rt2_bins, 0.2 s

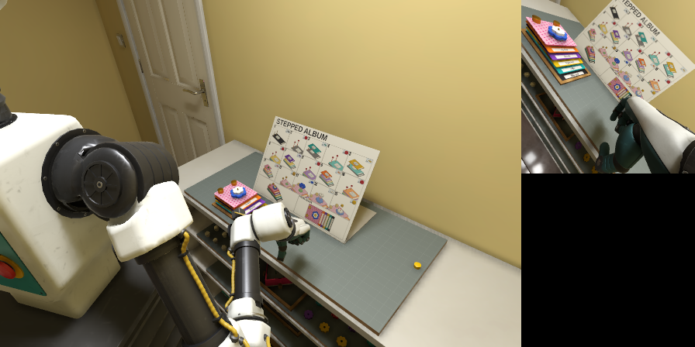R 314 -318 902, 0 0 -100, 99 -17 0, 27, tips 16 18 106, 16 75 107, 6 43 74, -10 40 66, -21 39 60. Base. Camera -269 -469 1558, 78 28 -56, 28 -96 -8

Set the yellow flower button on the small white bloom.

0 130 119 127 128 128 128 203 129 132 128 129 125 128 128 128 128 128 128 128 128 128 128 128 128 128
